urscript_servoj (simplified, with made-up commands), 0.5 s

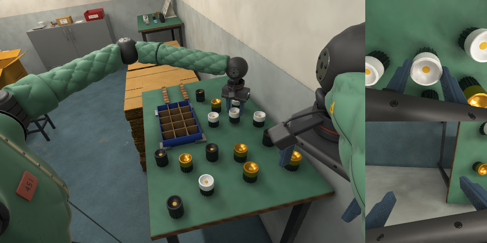R joints 113 67 -94 115 -75 102 -130, 654 -380 319, 0 0 -100, 0 100 0, 110. L joints 92 33 -98 84 92 -83 81, 896 135 70, 0 0 -100, -49 87 0, 49. Torso joints 580. Base. Camera 396 -490 638, 29 74 -61, 89 -44 -12
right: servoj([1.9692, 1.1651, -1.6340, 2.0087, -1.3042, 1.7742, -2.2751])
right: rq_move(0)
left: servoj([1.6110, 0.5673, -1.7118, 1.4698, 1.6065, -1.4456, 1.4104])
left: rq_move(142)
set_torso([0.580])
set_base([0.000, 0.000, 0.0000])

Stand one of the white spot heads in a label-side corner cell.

right: servoj([1.9848, 1.1616, -1.6428, 2.0045, -1.2966, 1.7766, -2.2759])
left: servoj([1.6946, 0.7057, -1.6940, 1.6365, 1.6553, -1.5159, 1.4351])
left: rq_move(165)
set_torso([0.573])
set_base([0.000, 0.000, 0.0004])
